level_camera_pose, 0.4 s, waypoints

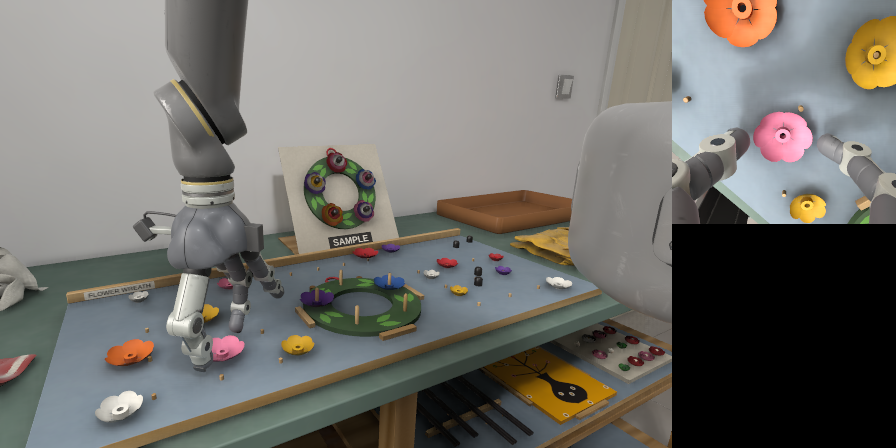R -151 276 464, 0 100 0, 24 0 97, 62, tips 0 -44 176, 30 124 157, 0 41 178, -30 122 160. Base. Camera 327, 0 27 96, 100 0 0
R462569366500600500524500597062t500500500i500500500m500500500r500500500 B500500500

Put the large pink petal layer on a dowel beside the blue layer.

R462572366500600500524500597054t500505500i500499501m500496500r500504496
